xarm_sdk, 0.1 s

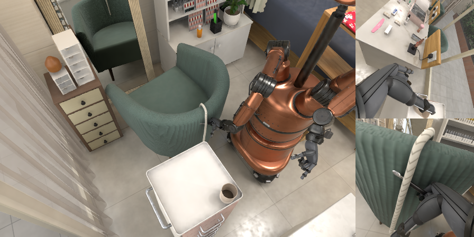R 481 -128 638, 54 -18 -82, -27 -96 3, 50, tips 14 -25 96, 19 38 45, 4 37 42, -10 36 44. L 438 387 1049, 98 4 -20, 17 -71 68, 61, tips 13 11 103, 13 -89 104, 5 -36 62, -8 -34 56. Camera 1000 491 1971, -25 -49 -84, -87 49 -3
right.set_servo_cartesian([480.9, -128.0, 637.9, 178.1, -34.9, -14.6])
right.set_gripper_position(526)
right.move_thumb(14.1, -25.3, 96.4)
right.move_index(18.8, 37.8, 44.7)
right.move_middle(4.2, 36.6, 42.0)
right.move_ring(-10.1, 36.2, 43.6)
left.set_servo_cartesian([437.9, 386.8, 1049.2, 106.6, -44.6, 80.5])
left.set_gripper_position(642)
left.move_thumb(13.0, 10.6, 103.1)
left.move_index(12.7, -89.4, 103.6)
left.move_middle(4.8, -36.4, 62.3)
left.move_ring(-8.4, -34.0, 55.5)

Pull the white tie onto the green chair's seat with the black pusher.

right.set_servo_cartesian([478.3, -126.5, 651.7, 179.6, -35.9, -14.4])
right.set_gripper_position(523)
right.move_thumb(14.8, -25.4, 96.2)
right.move_index(18.9, 38.9, 43.9)
right.move_middle(4.2, 38.0, 42.0)
right.move_ring(-10.2, 37.2, 43.1)
left.set_servo_cartesian([437.6, 387.1, 1049.1, 106.6, -44.6, 80.5])
left.set_gripper_position(644)
left.move_thumb(13.0, 10.9, 103.6)
left.move_index(12.7, -89.4, 103.7)
left.move_middle(4.7, -36.5, 62.3)
left.move_ring(-8.4, -34.0, 55.6)
